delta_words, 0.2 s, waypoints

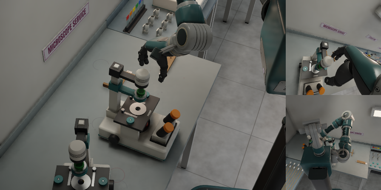R 70 841 878, -7 100 1, -60 -5 80, 65, tips 15 7 124, 24 87 125, 7 87 125, -10 40 66, -22 40 59. Base. Camera 1186, 4 73 68, 100 -5 0

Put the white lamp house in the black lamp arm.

R right 28 up 2 near 22 tipaway 0 open 1t500500500i500500500m500500500r500500501l501499501 B500500500
